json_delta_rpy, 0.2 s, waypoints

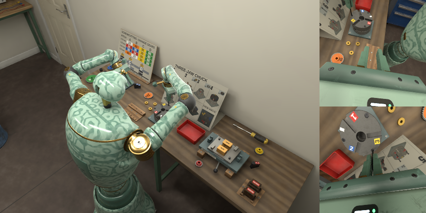R 529 6 150, 0 0 -100, 43 90 0, 5. L 396 230 231, 0 -71 -70, -100 0 0, 22. Base. Camera -298 -771 1212, 49 51 -71, 70 -72 -3

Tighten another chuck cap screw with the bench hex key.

{"right": {"position": {"x": 0.5, "y": -0.2, "z": -3.0}, "rotation": {"roll": 0.0, "pitch": 0.0, "yaw": -29.6}, "grip": 0.00}, "left": {"position": {"x": -0.2, "y": -0.5, "z": -0.5}, "rotation": {"roll": -0.1, "pitch": -0.2, "yaw": 0.0}}, "base": {"forward": 0.0, "left": 0.2, "turn_left": 0.0}}
